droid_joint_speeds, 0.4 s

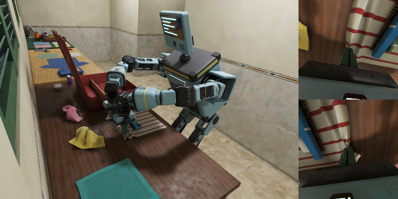R joints 128 11 -109 67 104 -77 -38, 609 -71 26, -1 0 -100, 100 1 -1, 3. L joints 129 15 -112 69 105 -76 -39, 611 99 26, -1 1 -100, -100 -1 1, 2. Torso joints 356. Base. Camera 956 843 654, -50 -74 -45, -85 53 6

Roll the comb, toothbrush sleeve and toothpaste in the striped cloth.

[0.12, 0.10, 0.06, 0.24, 0.01, -0.08, 0.14, 0.97, 0.12, 0.09, 0.07, 0.21, 0.03, -0.10, 0.11, 0.97, 0.000, 0.000, 0.000, 0.000]
